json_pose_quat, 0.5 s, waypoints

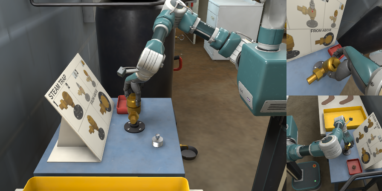R 523 -57 133, 0 0 -100, 49 -87 0, 48, tips 15 14 124, 25 77 125, 7 79 125, -10 41 56, -22 42 51. Base. Camera 493 847 619, -1 -89 -46, -100 1 -1
{"arm": {"position": [0.523, -0.057, 0.133], "rotation": [0.000, -0.967, -0.253, 0.002], "gripper": 0.048, "thumb": [0.015, 0.014, 0.124], "index": [0.025, 0.077, 0.125], "middle": [0.007, 0.079, 0.125], "ring": [-0.010, 0.041, 0.056], "little": [-0.022, 0.042, 0.051]}, "base": [0.000, 0.000, 0.000]}

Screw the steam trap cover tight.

{"arm": {"position": [0.523, -0.057, 0.134], "rotation": [-0.002, -0.959, 0.282, 0.000], "gripper": 0.034, "thumb": [0.019, 0.057, 0.110], "index": [0.022, 0.055, 0.120], "middle": [0.006, 0.056, 0.118], "ring": [-0.010, 0.042, 0.056], "little": [-0.021, 0.042, 0.051]}}
